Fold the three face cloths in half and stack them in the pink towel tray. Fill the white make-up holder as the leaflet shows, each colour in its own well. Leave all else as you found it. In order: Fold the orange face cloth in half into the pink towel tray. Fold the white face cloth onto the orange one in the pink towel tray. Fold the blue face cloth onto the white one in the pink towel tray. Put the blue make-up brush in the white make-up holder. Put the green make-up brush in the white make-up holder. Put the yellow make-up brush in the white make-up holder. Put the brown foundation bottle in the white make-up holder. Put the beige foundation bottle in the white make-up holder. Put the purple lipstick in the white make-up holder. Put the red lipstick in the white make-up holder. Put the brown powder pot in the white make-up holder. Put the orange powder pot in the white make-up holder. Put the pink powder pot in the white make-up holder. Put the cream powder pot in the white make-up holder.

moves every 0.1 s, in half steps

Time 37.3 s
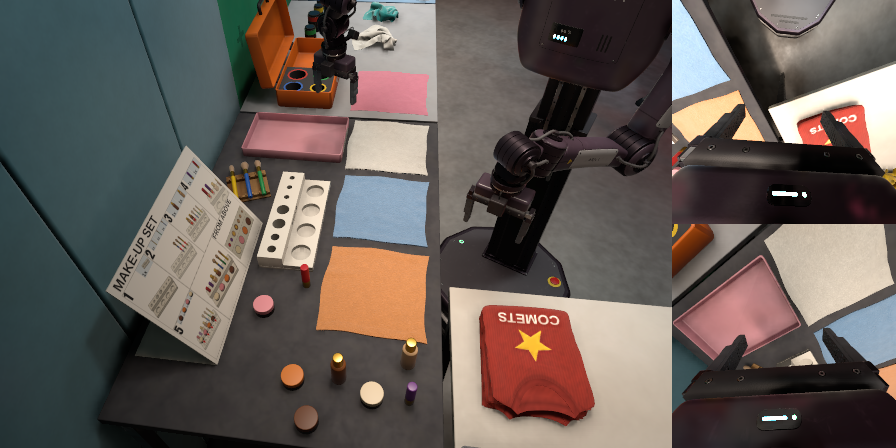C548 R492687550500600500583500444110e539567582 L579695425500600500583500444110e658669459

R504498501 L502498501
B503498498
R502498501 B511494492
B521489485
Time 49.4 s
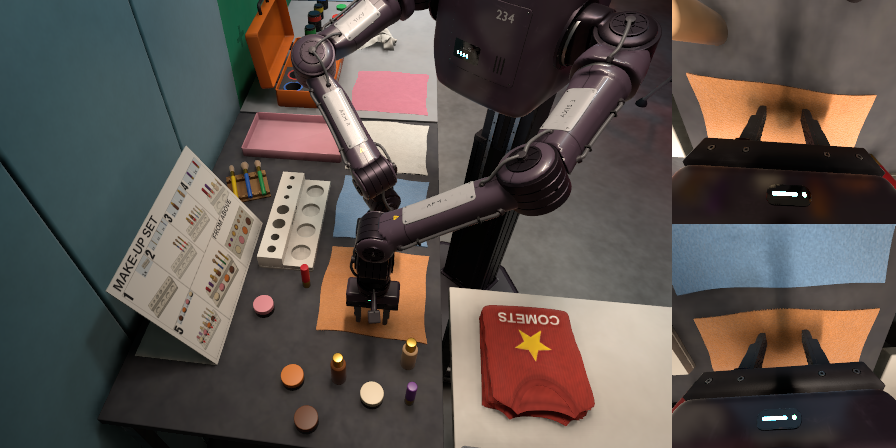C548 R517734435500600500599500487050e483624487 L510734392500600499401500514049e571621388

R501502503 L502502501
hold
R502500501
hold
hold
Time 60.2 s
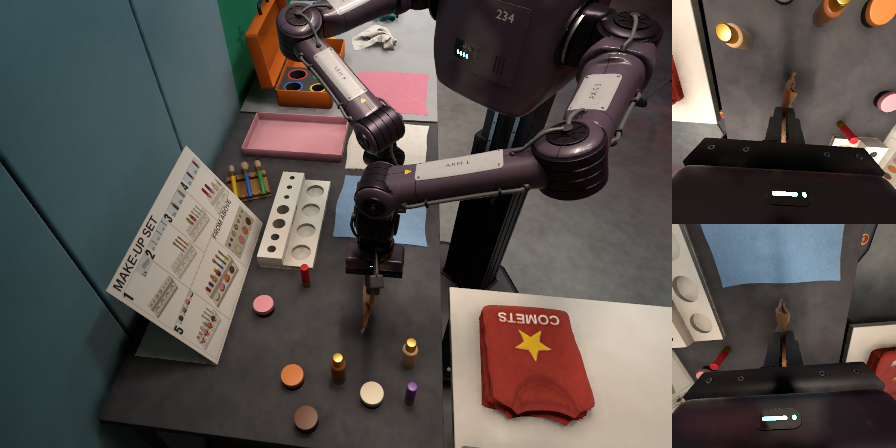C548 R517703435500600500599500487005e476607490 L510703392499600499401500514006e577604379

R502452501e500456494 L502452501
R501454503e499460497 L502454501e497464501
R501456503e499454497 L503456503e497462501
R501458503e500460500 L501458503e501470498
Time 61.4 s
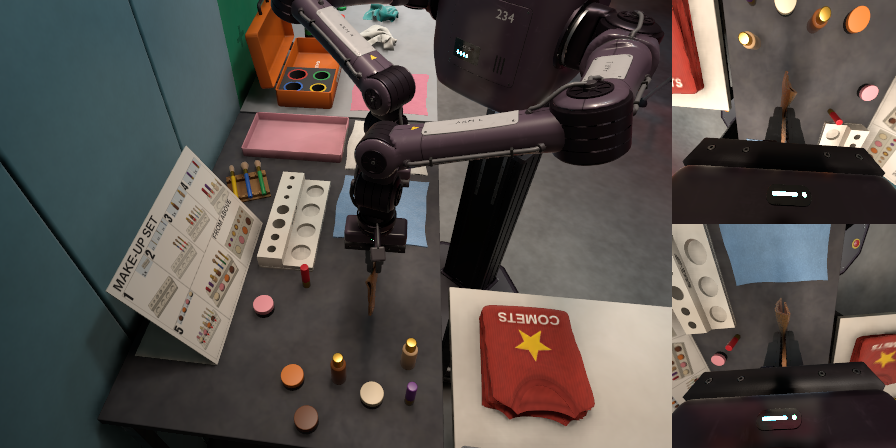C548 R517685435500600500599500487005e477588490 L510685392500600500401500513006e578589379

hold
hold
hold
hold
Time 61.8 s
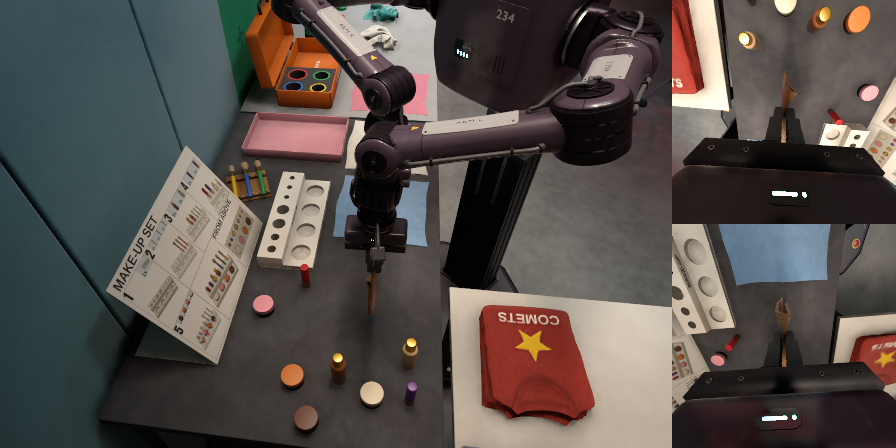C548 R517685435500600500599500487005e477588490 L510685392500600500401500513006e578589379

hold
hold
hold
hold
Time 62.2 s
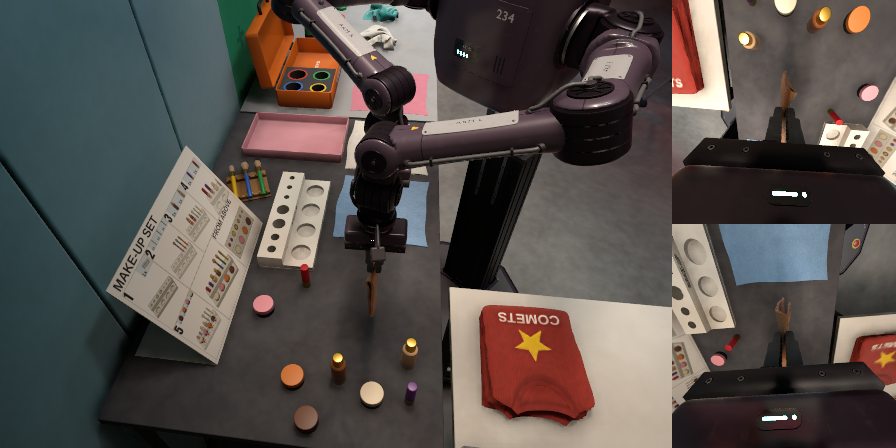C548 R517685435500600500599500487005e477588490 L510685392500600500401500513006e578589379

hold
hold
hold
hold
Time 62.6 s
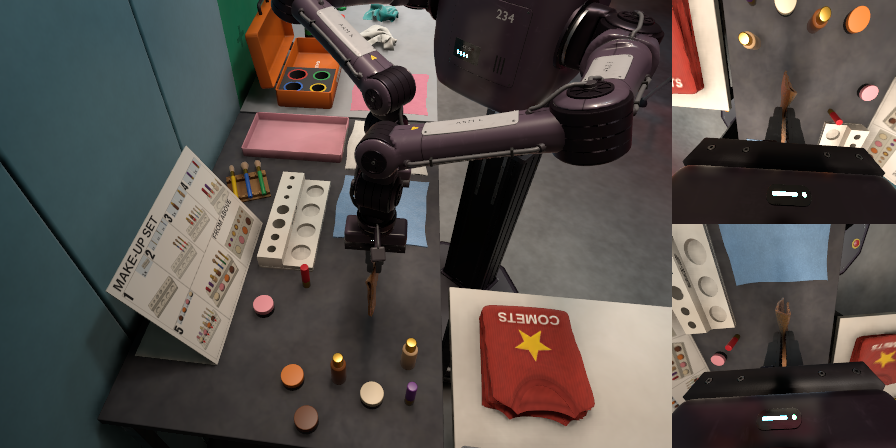C548 R517685435500600500599500487005e477588490 L510685392500600500401500513006e578589379

hold
hold
hold
hold
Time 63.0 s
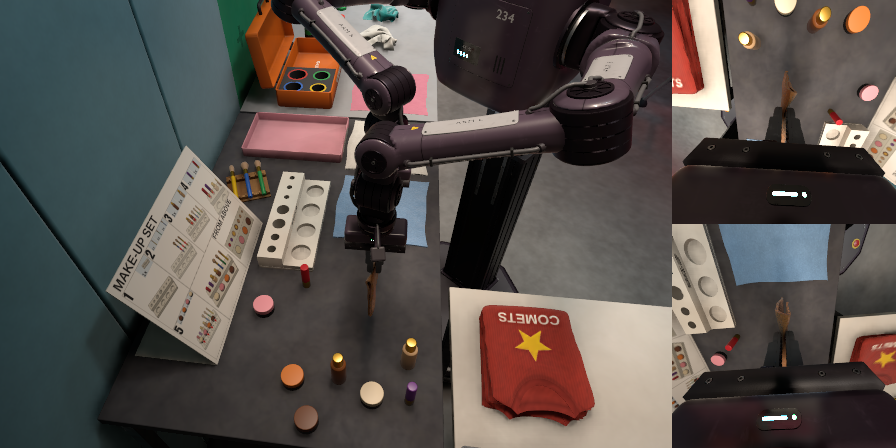C548 R517685435500600500599500487005e477588490 L510685392500600500401500513006e578589379

hold
hold
hold
B500500499
B501500494
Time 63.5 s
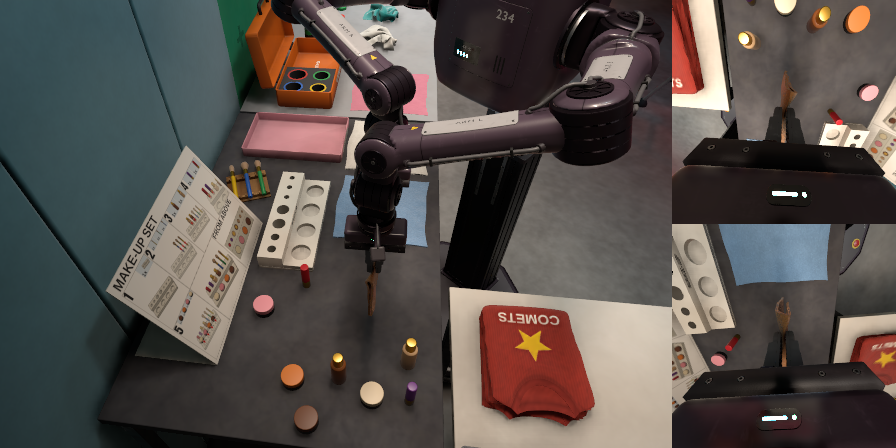C548 R517685435500600500599500487005e477588490 L510685392500600500401500513006e578589379

B501500487
B501500480
B502500473
B503501467
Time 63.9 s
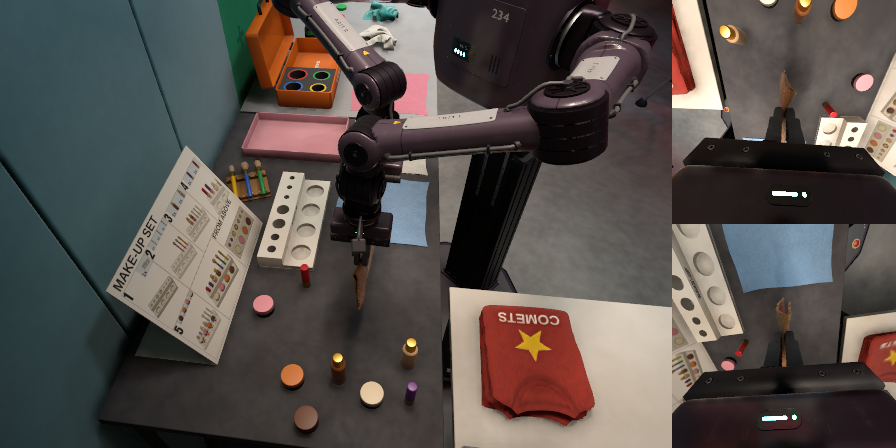C548 R512685440500600500598500480005e476588496 L503685397500600500402500520006e571589379

B504501460
B504500454
B504500448
B505501443
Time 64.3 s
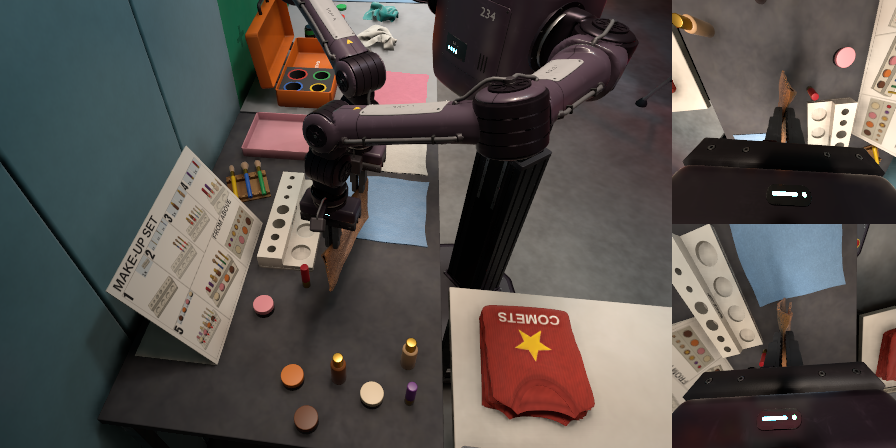C548 R503685451500600500594500465005e476588511 L487685410500600500406500534006e553589382

B505501439
B505500434
B506500430
B507501426
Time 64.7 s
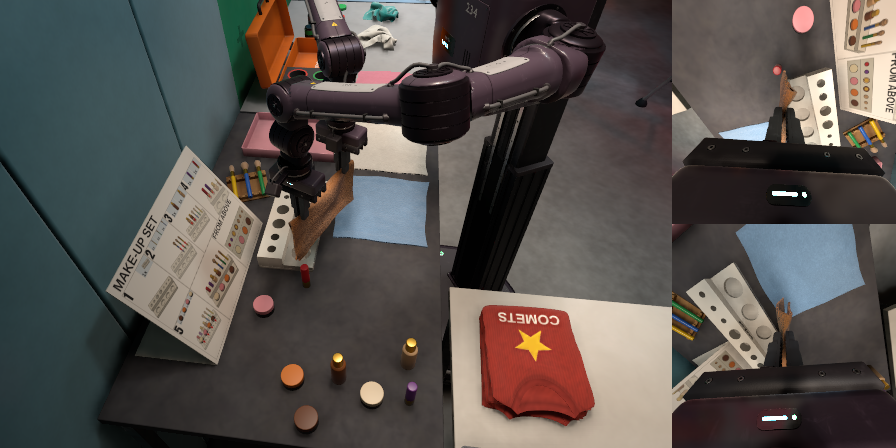C548 R494685469500600500584500446005e480588533 L470685433500600500415500553006e530589391

B507501424
B506500422
B506500420
B507501419
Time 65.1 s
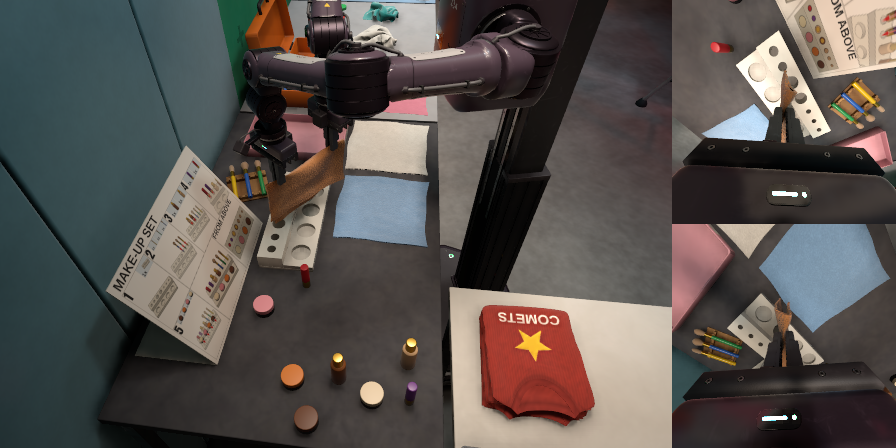C548 R489685492500600500569500427005e490588557 L456685463500600500431500572005e504589407

B507501418
B507500418
B507500419
B507501420
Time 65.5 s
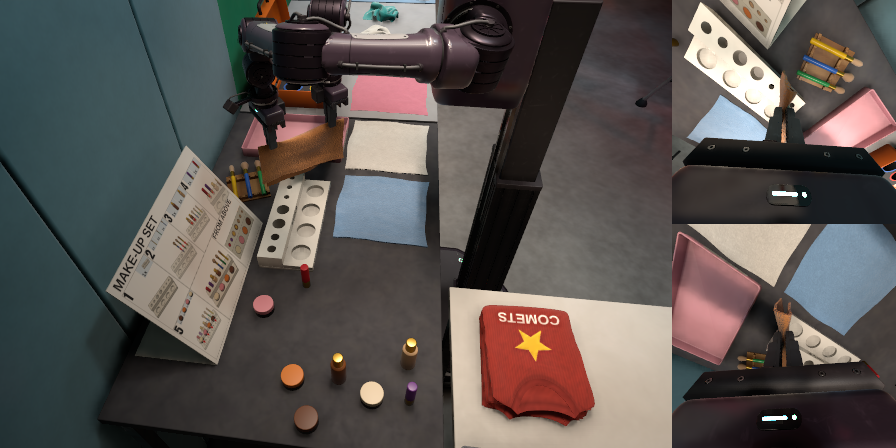C548 R489685516500600500548500412005e507588579 L450685496500600500452500588005e482589431

B506501423
L504498499502500501500 B506501426
B506500428
B506500432
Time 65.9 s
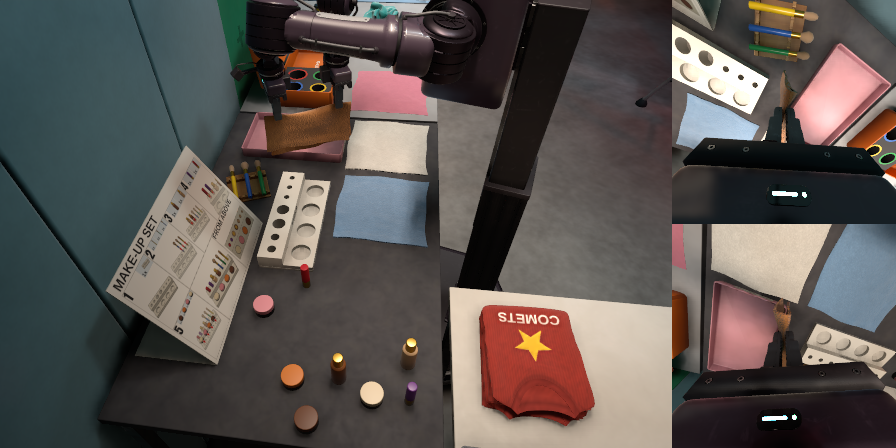C548 R495685538500600500527500404005e527588595 L452685527500600500473500596005e468589456

B505501437
B505501441
B505500446
B504500451
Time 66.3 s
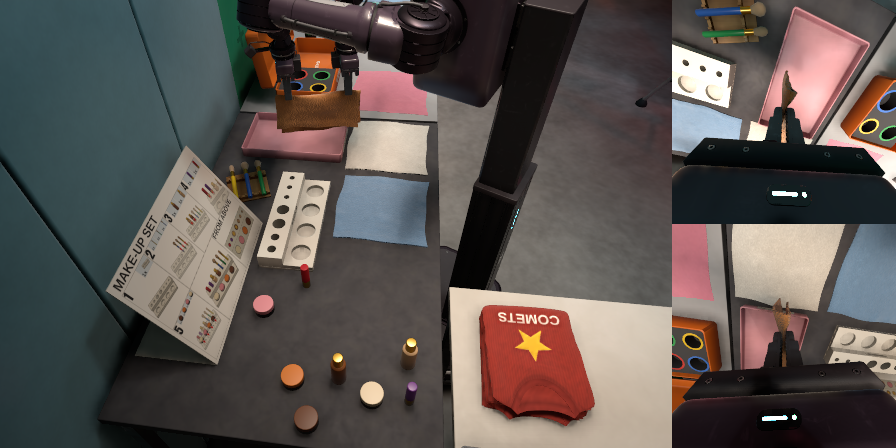C548 R502685553500600500509500400005e545588604 L458685550500600500490500600005e461589478

B503501457
B503501464
B503500471
B502500477
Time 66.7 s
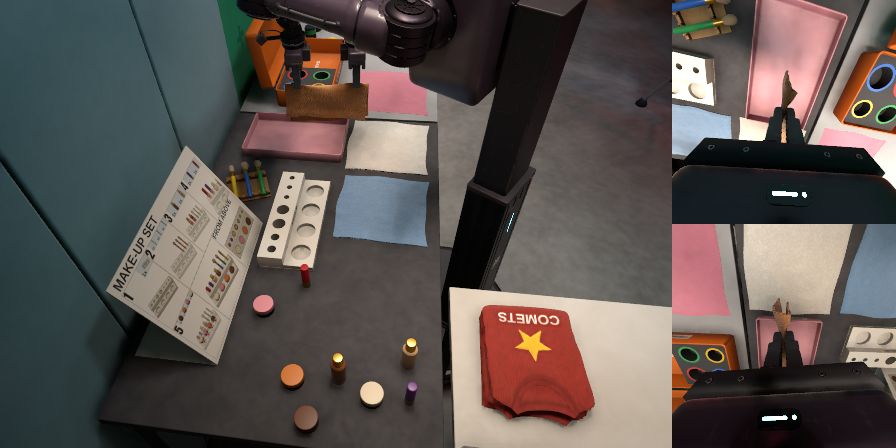C548 R508685561500600500499500400005e557588608 L464685563500600500501500600005e459589492

B501500484
B501500491
hold
hold
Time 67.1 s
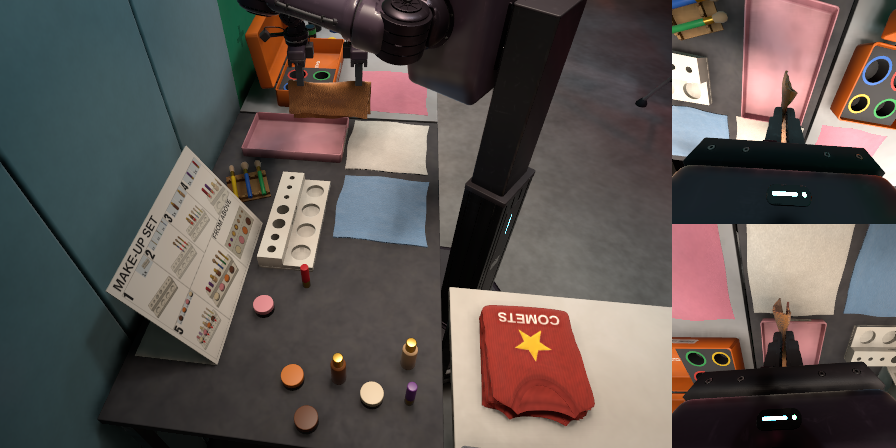C548 R509685563500600500496500400005e560588608 L466685566500600500503500600005e459589496

hold
hold
hold
hold
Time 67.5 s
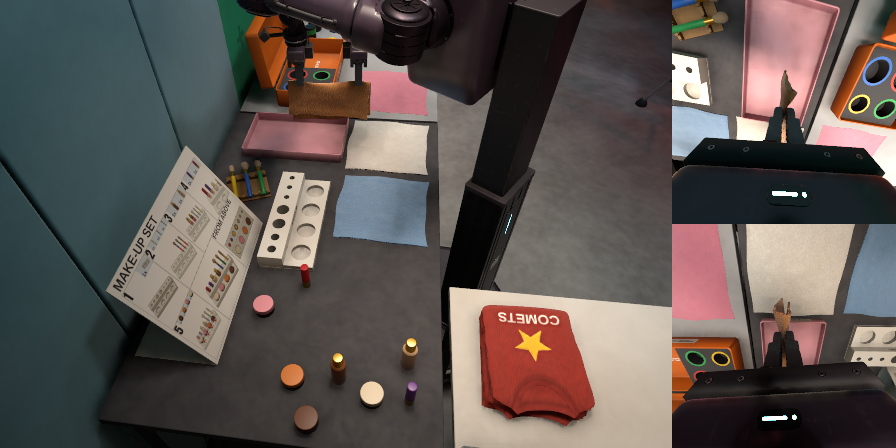C548 R509685563500600500496500400005e560588608 L465685566500600500503500600005e459589496

hold
hold
hold
hold
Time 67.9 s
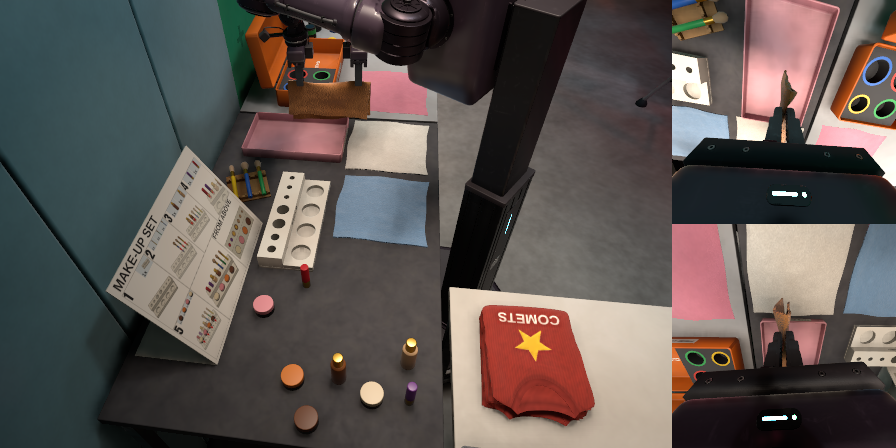C548 R509685563500600500496500400005e560588608 L465685566500600500503500600005e459589496

hold
hold
hold
hold
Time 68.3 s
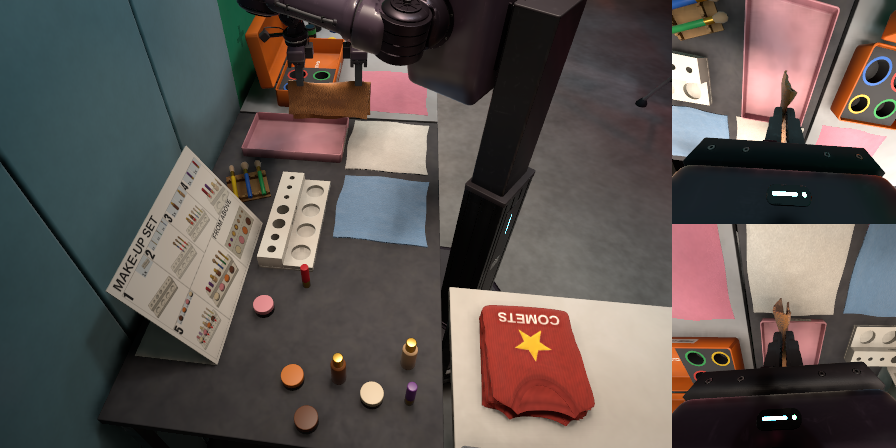C548 R509685563500600500496500400005e560588608 L465685566500600500503500600005e459589496

hold
hold
hold
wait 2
R497500501 L497500501
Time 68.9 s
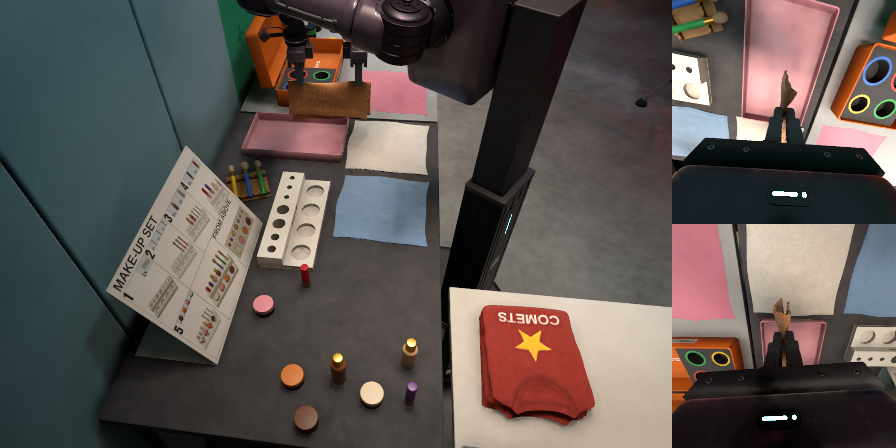C548 R509685563500600500496500400005e560588608 L465685566500600500503500600005e459589496

R492502504 L492502504
R487506506500502500500 L486504508503502499500
R479508510 L478508513504504499500
R469510516500504500500 L468512518506504500500
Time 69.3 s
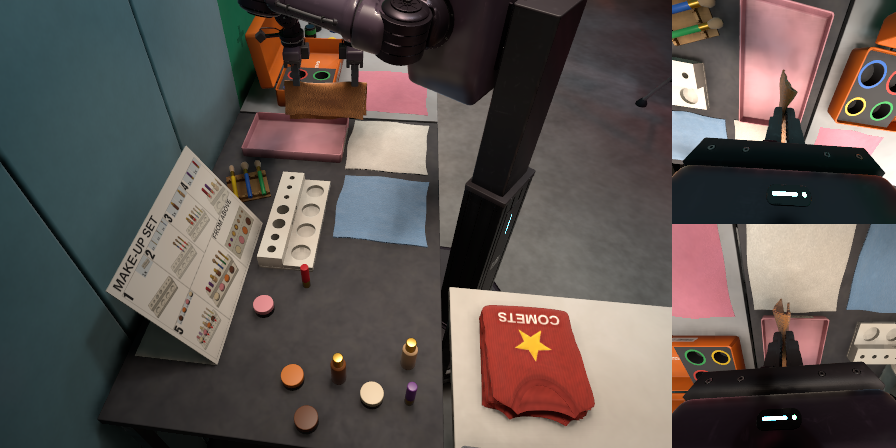C548 R506686565500600500495500400005e558589608 L462686568500600502505498600005e459590497

R462512518500504500500 L462514522506504500500
R459514519500504500500 L459514524506504500500
R456516520500504500500 L459512525506504500500
R456514522501506503500 L458514527508504501500
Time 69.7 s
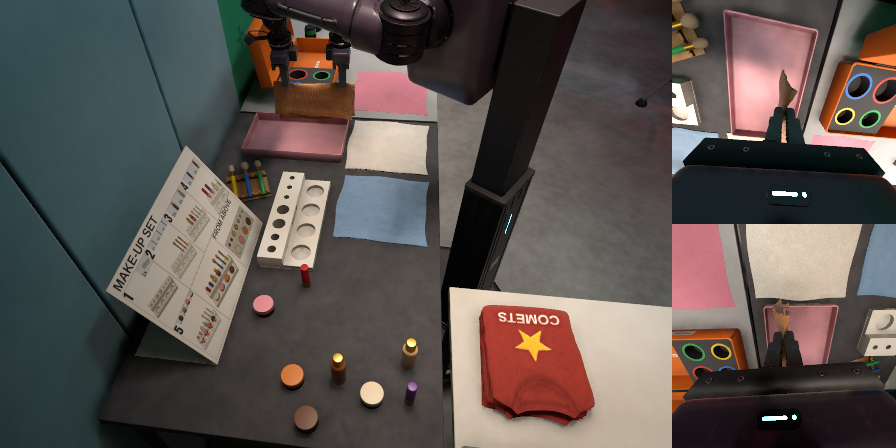C548 R496690570501600500492500400005e554592604 L452690574501600507508493599005e460593500

R458514521501506503500 L459514525508504501500
R459514519500504500500e474506478 L459514525508506501500
R461516520500504500500 L459514525506506500500
R465520519 L467520522504504499500
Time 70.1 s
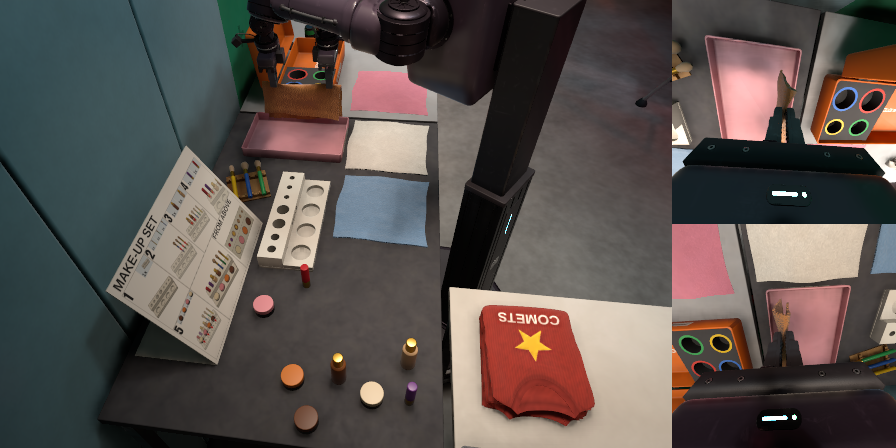C548 R486693574500600500488500401005e549594600 L442693580502599512512488599005e463597504

R477526515499504502500 L476524519504502499500
R490528511 L491528512
R500530506 L500528506
R503528503 L504528501
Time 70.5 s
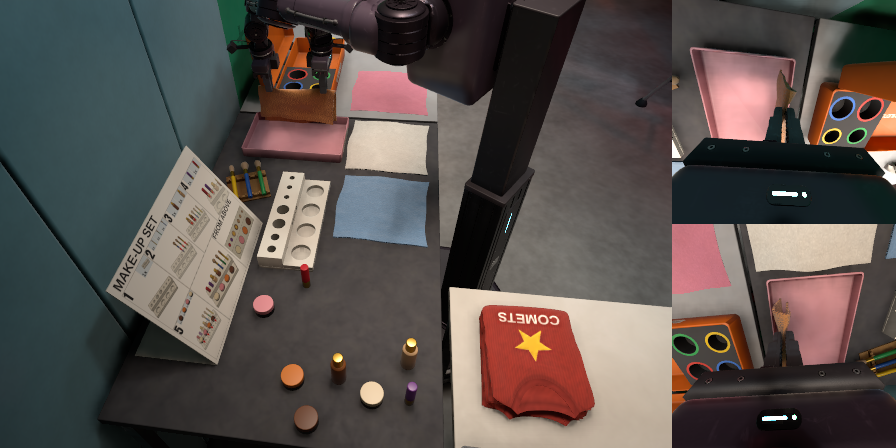C548 R482700577500600499487499401005e547598598 L439700583502599513513486598005e466602509

R503528499 L503528497
R502526494 L503526491
R502524488 L503524486502500501500
R500520483 L501520481
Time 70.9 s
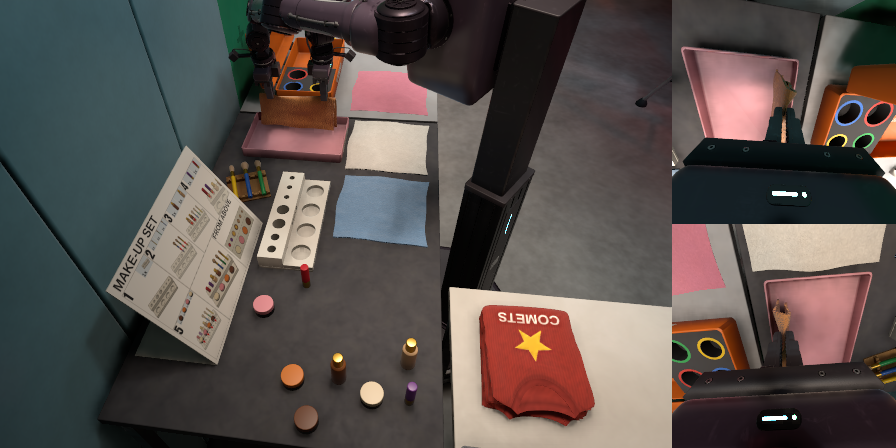C548 R482706576500600500487499401005e546602597 L439706582502599514513486598005e466606509

R499516478 L500516477502500501500
R500514477 L501512475
R498512476 L499512472502500501500
R500512477 L501514475
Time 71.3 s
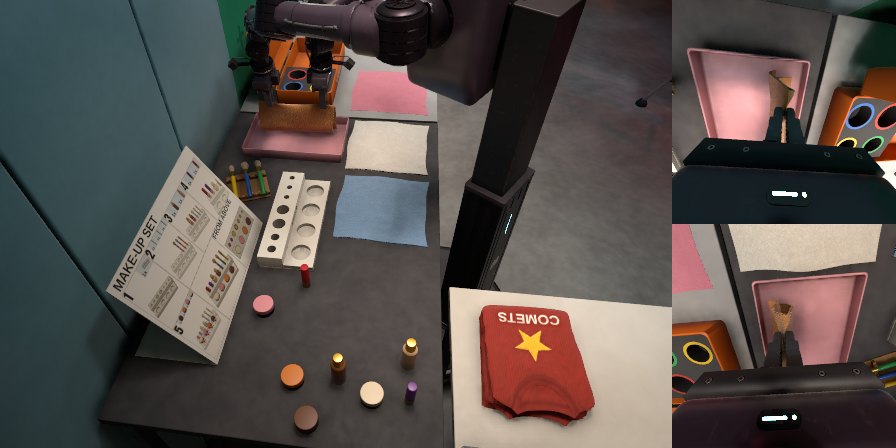C548 R481710571500600500487500401005e544605594 L438710577502599515513485598005e463607504

R501514475 L501514475503500499500
R500514477 L501514475
R499514478 L498514476
R500516477e483508477 L500514477
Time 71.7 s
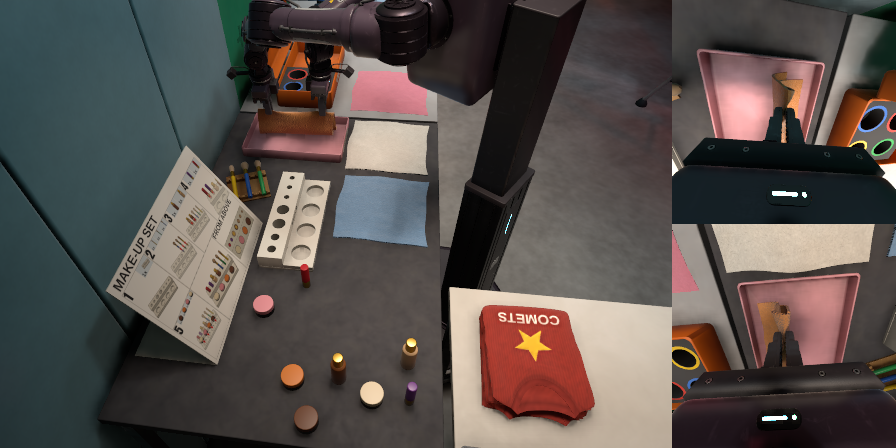C548 R481713566500600500487500401005e542608591 L437714572502599516513484598005e460608499

R500514477e483508477 L500514477502500501500
R499514478 L500514477
R500516477500500500500 L500514477
R502516477 L502514477502500501500
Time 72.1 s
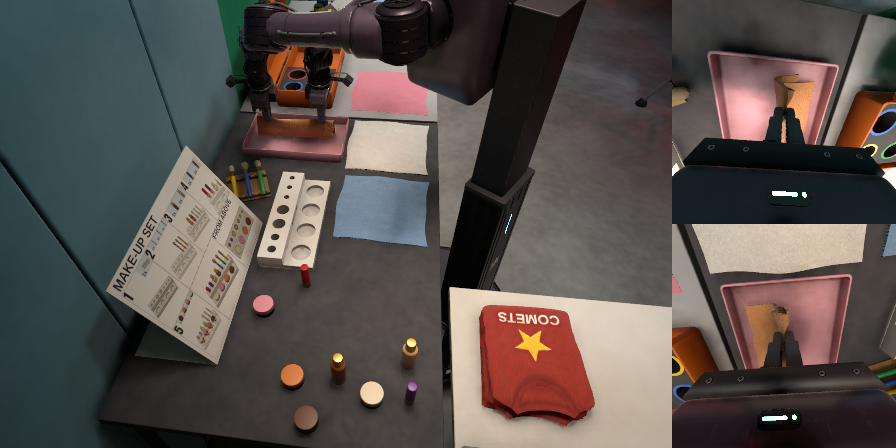C548 R480717561500600500487500401005e539610587 L437717567502599517513483598005e458609494

R501516479 L500516477
R501516479 L499516478
R501516479 L501516479503500499500
R501516481 L501516479e498506493
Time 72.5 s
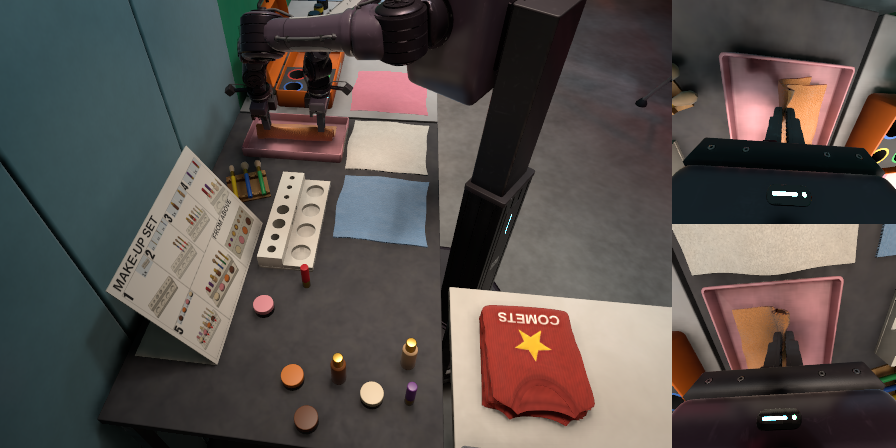C548 R480721556500600500487500401005e538613583 L436721562502598518513481597005e457611490

R499518478 L501516479
R501518481 L501516481502500501500
R502516484 L501518479
R502516484 L500516483502500501500
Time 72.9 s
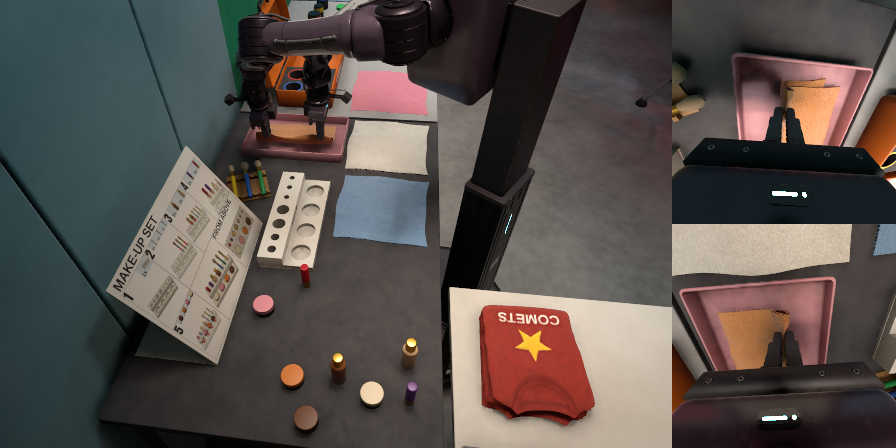C548 R479726552500600500487500401005e536616579 L436726558503598519513480597005e456612487

R501516485 L501514485
R500514487 L503514486
R502514488 L502514488
R503512491 L501512492502500501500
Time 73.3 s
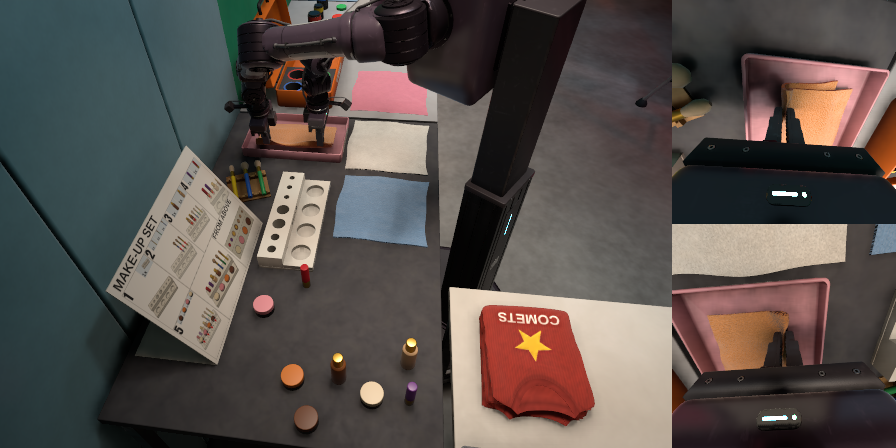C548 R479729549500600500487500401005e536619575 L435730555502598520513480597005e456614485

R503508492 L500508494
R502506494 L502506494
R503504497e503516492 L502502494
L503500497
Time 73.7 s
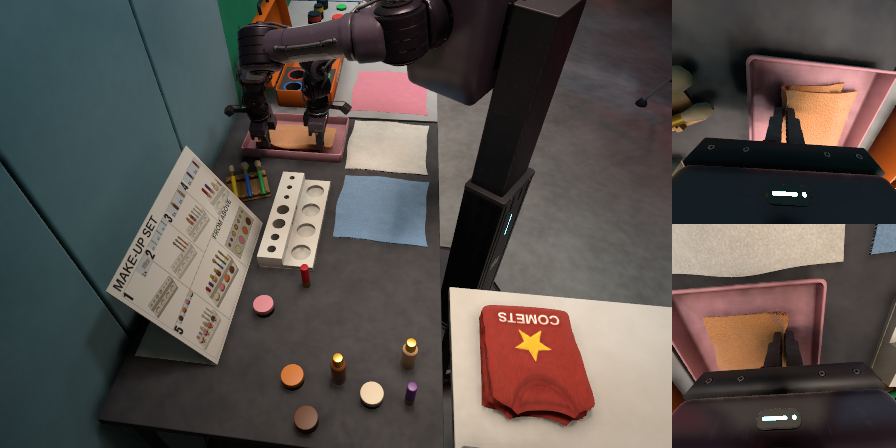C548 R478731548500600500487500401005e536622574 L435731554502598521513479597005e456615484

hold
hold
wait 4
R506498500
hold
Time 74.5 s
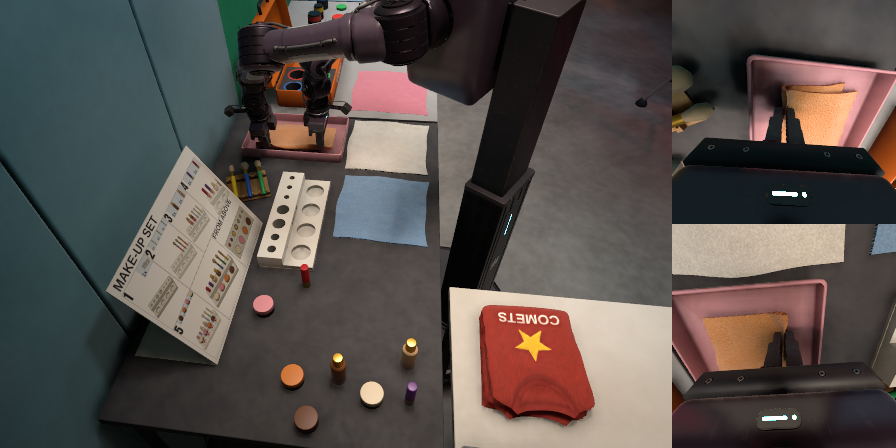C548 R479731548500600500487500401005e536622574 L435731554502598521513479597005e456615484

R504498501
hold
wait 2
R503498499500500500504 L503498499500500500503
hold
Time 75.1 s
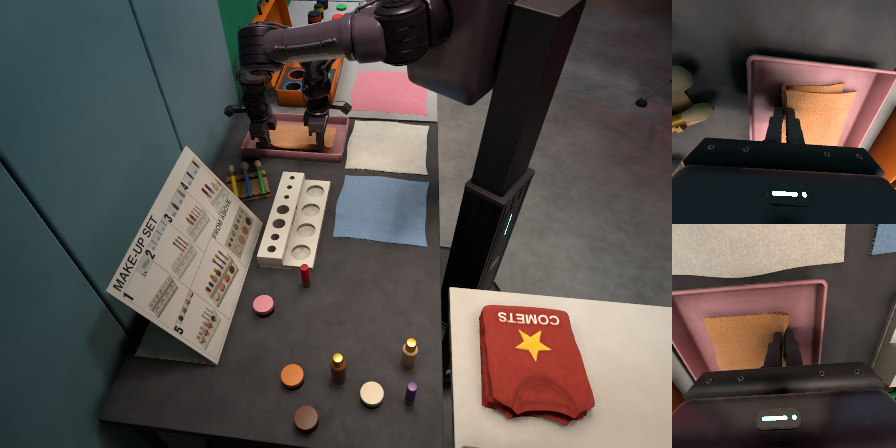C548 R478731548500600500487500401005e536622574 L435731554502598521513479597005e456615484

R504498499500500500511 L503498499500500500511
hold
hold
hold
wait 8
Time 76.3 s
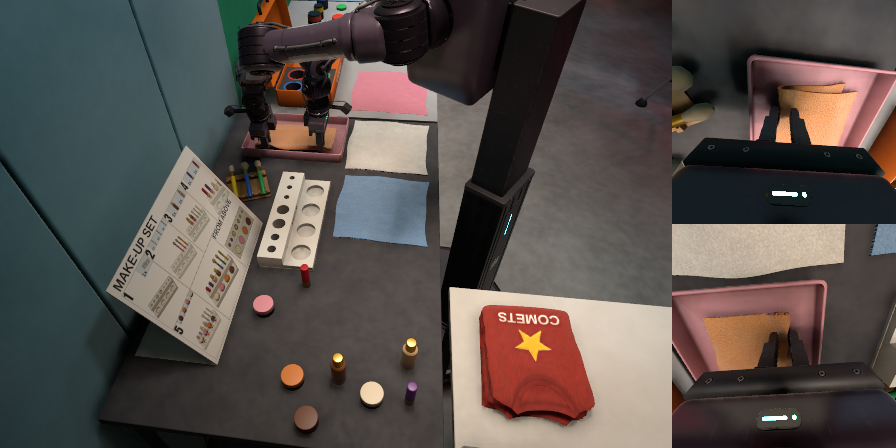C548 R479731548500600500487500401016e536622574 L435731554503598521513479597016e456615484

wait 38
R504498501500500500510 L503496499500500500509
hold
hold
L504498501
R503498499
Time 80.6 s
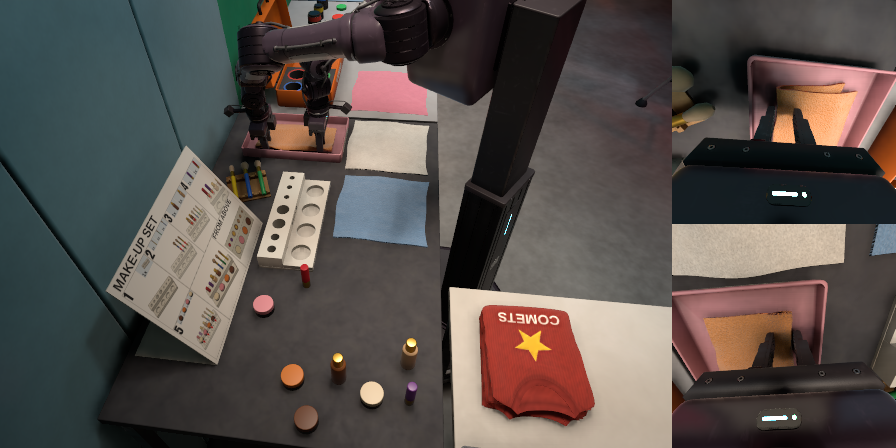C548 R479731548500600500487500401026e536622574 L435731554503598521513479597025e456615484

R503490499 L503490497
R503482499 L502480494
R503476499 L502476494
R503472497 L504474495
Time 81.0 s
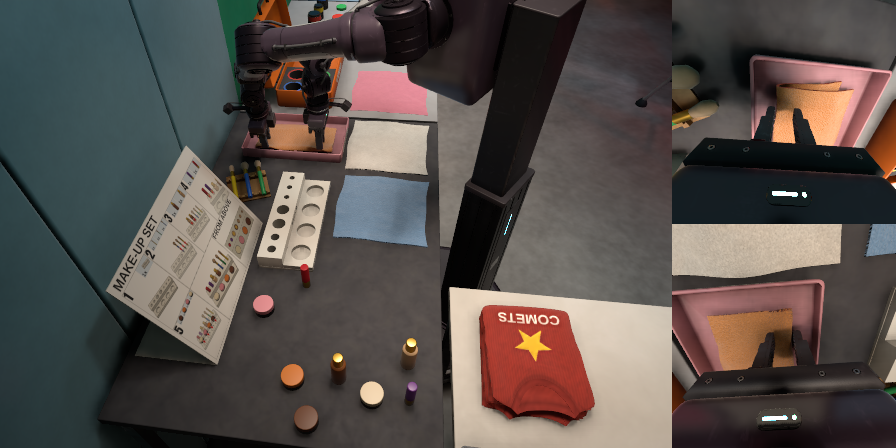C548 R479728548500600500487500401026e536620576 L435728553503598521513479597025e455613483

R504468499 L502466494
R506464500 L506462496
R506462500 L505462498
R508466501 L507464498
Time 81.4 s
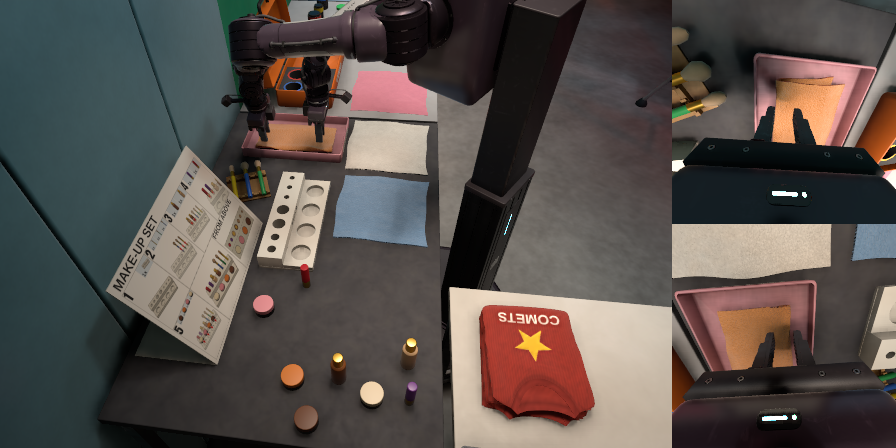C548 R479721547500600500487500401026e536616579 L435721552503598521513479597025e453608479

R506474502 L507472498
R506484502 L505484498
R504492499
L502496501
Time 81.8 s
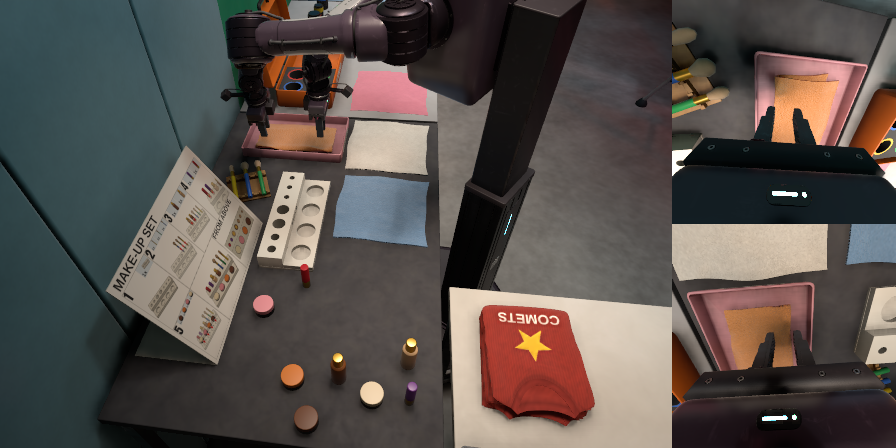C548 R480717548500600500487500401026e537614581 L436717552503598521512479597025e452606477

hold
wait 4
L504498501
hold
L504498499
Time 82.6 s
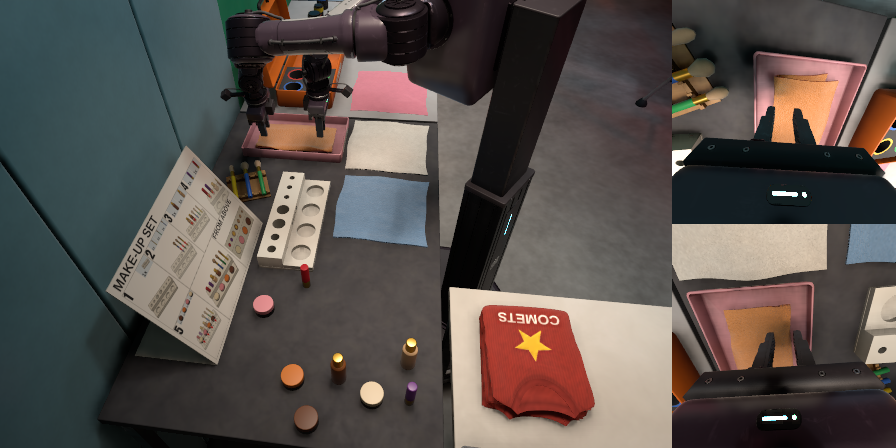C548 R480717548500600500487500401026e537614581 L436717552503598521513479597025e452606478

hold
hold
R513496500 L513496500497500501500
R525496501500500500504 L525496503496500501505
R544496503 L543494505494500500500
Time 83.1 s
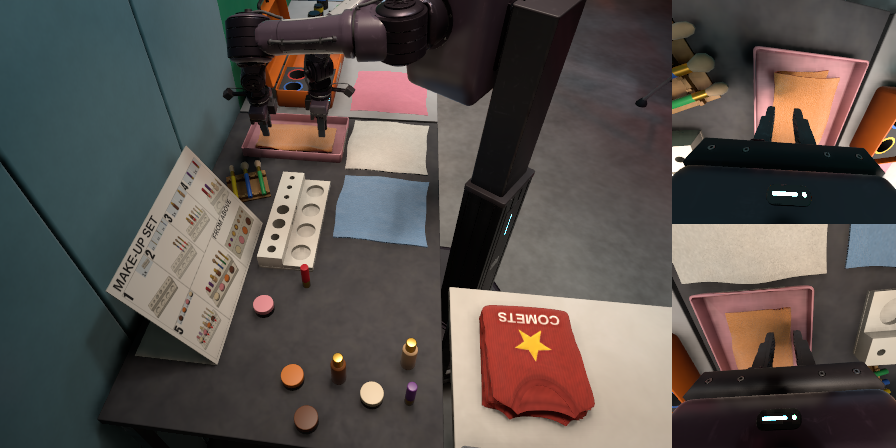C548 R482717548500600500487500401026e538614583 L438717552503598519513481597025e453606478

R562494505499500502509e525492543 L562494505491500501510e504494525
R578494507 L578494507489500502500e507496532
R589494507500500500513 L588494509486500503512e512498538
R592494506 L591494508486500503500e514500543
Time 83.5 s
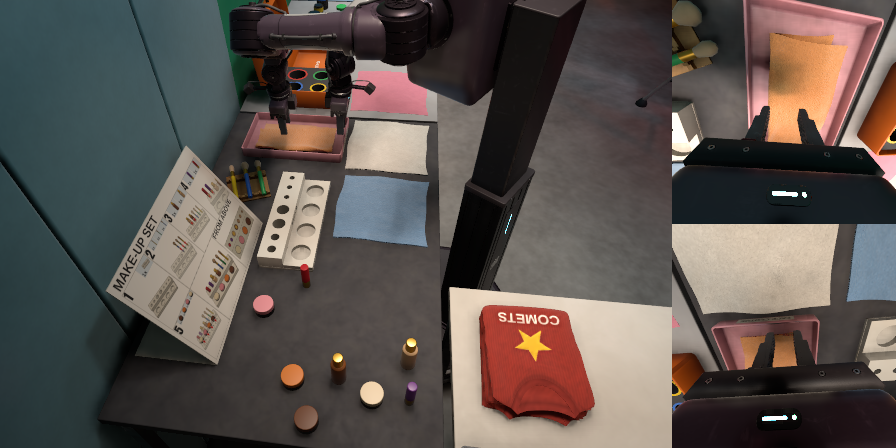C548 R498716549499600500487500401026e546612595 L454716554501599511513489599040e454605484

R592494506500498500518 L591492508487500502504e516502549
R592496506 L592496506487500502500e521506554
R592500504501500498500 L592500506487500502500
R591504501501502498500 L592504506
